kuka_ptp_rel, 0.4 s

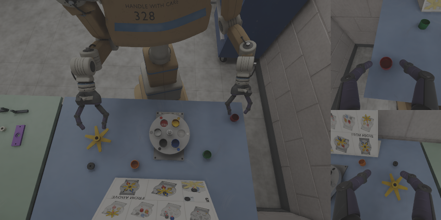R joints -15 -8 15 140 -3 -72 88, 384 -355 991, 77 -16 -62, -20 -98 0, 69, tips 0 -43 146, 0 42 147. L joints -10 16 6 111 -32 -49 120, 423 312 864, 70 -11 -71, -15 -99 0, 64, tips 0 41 146, 0 -40 147. Torso joints 586. Base. Camera 613 -104 1630, -34 8 -94, 22 98 0

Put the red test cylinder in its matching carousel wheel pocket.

R: GRIP(69.2)
L: PTP_REL {A1 0.58, A2 -0.65, A3 -1.42, A4 -3.69, A5 3.76, A6 2.23, A7 -3.76}
L: GRIP(54.2)
L: SET_thumb({thumb_x 0.0, thumb_y -5.1, thumb_z 0.0})
L: SET_index({index_x 0.0, index_y 5.9, index_z 0.1})
